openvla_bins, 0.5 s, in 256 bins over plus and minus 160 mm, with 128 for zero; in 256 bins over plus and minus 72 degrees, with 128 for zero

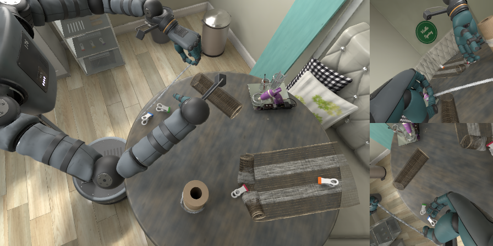R -16 -74 689, -54 -45 71, 52 49 70, 27, tips 15 26 124, 24 68 126, 6 67 125, -10 40 66, -22 39 59. L 32 -211 756, 35 61 71, -72 -31 62, 0, tips 18 -37 107, 20 -52 109, 6 -45 63, -10 -43 56, -22 -42 51. Camera 1595, 0 -46 -89

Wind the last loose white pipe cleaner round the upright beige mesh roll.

126 101 163 128 107 160 72 128 128 128 128 128 128 128 128 128 128 128 128 128 128 128 146 102 123 131 162 128 0 128 128 128 128 128 128 128 128 128 128 128 128 128 128 128
